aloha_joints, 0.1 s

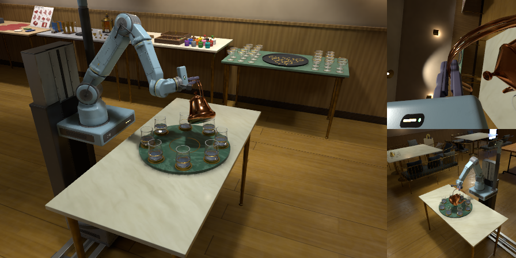R joints -23 31 -28 123 100 100 70, 598 155 330, 65 76 3, 28 -20 -94, 6. Torso joints 486. Base. Camera 1141 -1176 827, -34 81 -47, 92 39 0
[-0.410, 0.534, -0.495, 2.151, 1.749, 1.752, 1.228, 0.08, 0.486, 0.000, 0.000, 0.000]

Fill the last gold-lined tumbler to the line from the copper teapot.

[-0.448, 0.532, -0.512, 2.305, 1.874, 1.801, 1.080, 0.00, 0.486, 0.000, 0.000, 0.000]
